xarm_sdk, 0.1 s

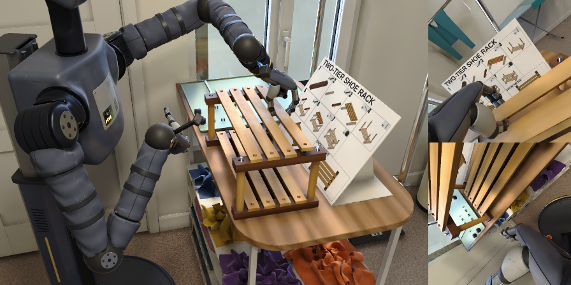R 275 114 146, -30 95 0, 40 13 -91, 96, tips 15 -12 123, 21 106 124, 4 106 125, -13 107 122, -28 104 102. L 580 135 204, 0 1 -100, -94 -34 0, 28, tips 14 -25 124, 23 -68 125, 7 -68 126, -10 -43 56, -22 -41 51. Base. Camera 524 -968 806, -10 83 -55, 99 12 -1
right.set_servo_cartesian([275.0, 114.1, 145.7, -89.9, -24.8, 17.4])
right.set_gripper_position(850)
right.move_thumb(15.0, -12.1, 123.1)
right.move_index(21.1, 105.7, 124.2)
right.move_middle(4.0, 106.4, 125.3)
right.move_ring(-12.5, 106.7, 121.6)
right.move_little(-28.2, 104.4, 102.2)
left.set_servo_cartesian([580.3, 134.7, 203.7, -179.7, 0.3, -70.2])
left.set_gripper_position(246)
left.move_thumb(14.4, -25.4, 124.3)
left.move_index(23.3, -68.1, 125.1)
left.move_middle(7.1, -68.2, 126.0)
left.move_ring(-9.9, -42.7, 56.1)
left.move_little(-22.1, -41.4, 50.5)
base.move(0.0, 0.0, 0.0)

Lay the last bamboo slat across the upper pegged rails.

right.move_thumb(14.9, -12.0, 123.1)
right.move_index(21.1, 105.6, 124.3)
right.move_middle(3.9, 106.3, 125.3)
right.move_ring(-12.6, 106.7, 121.6)
right.move_little(-28.2, 104.3, 102.2)
left.set_servo_cartesian([579.6, 134.6, 202.5, -179.3, 1.1, -69.7])
left.set_gripper_position(114)
left.move_thumb(14.1, -34.0, 122.5)
left.move_index(23.1, -64.2, 124.3)
left.move_middle(6.5, -63.4, 124.5)
left.move_ring(-10.1, -42.0, 55.7)
left.move_little(-21.6, -41.5, 50.9)
